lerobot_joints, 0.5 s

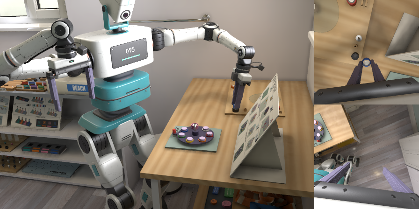R joints 168 84 -129 128 -59 115 -131, 262 -359 305, 0 0 -100, 0 -100 0, 128. L joints 92 71 -102 93 -81 83 -105, 426 400 72, -10 -13 -99, 81 -59 0, 32. Torso joints 335. Base. Camera 1286 -889 748, -68 61 -40, 69 72 -7
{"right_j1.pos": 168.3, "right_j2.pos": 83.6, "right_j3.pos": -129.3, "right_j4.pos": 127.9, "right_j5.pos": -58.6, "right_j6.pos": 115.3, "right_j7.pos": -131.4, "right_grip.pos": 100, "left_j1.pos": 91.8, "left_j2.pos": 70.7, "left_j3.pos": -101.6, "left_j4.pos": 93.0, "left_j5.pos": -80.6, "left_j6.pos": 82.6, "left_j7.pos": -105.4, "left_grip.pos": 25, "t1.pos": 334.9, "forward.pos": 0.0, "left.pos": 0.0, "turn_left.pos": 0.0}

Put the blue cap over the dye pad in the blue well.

{"right_j1.pos": 168.4, "right_j2.pos": 83.5, "right_j3.pos": -129.2, "right_j4.pos": 127.8, "right_j5.pos": -58.6, "right_j6.pos": 115.3, "right_j7.pos": -131.4, "right_grip.pos": 100, "left_j1.pos": 91.7, "left_j2.pos": 63.3, "left_j3.pos": -101.6, "left_j4.pos": 107.9, "left_j5.pos": -82.0, "left_j6.pos": 80.3, "left_j7.pos": -91.2, "left_grip.pos": 18, "t1.pos": 334.1, "forward.pos": 0.0, "left.pos": 0.0, "turn_left.pos": 0.0}
